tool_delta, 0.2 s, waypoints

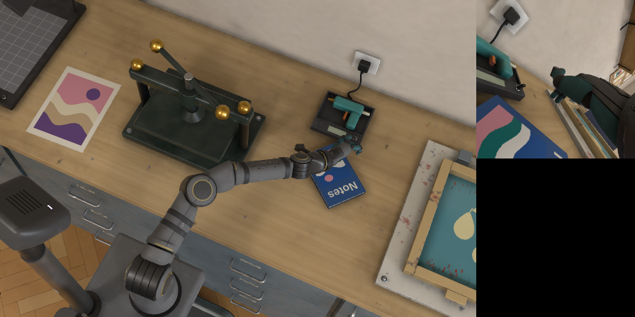R 357 1708 858, 49 84 22, 77 -54 35, 0, tips 45 74 61, 18 61 105, 3 61 105. Camera 2645, 1 90 44, 100 -1 0

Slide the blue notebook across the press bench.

R500464556499501501501t501500500
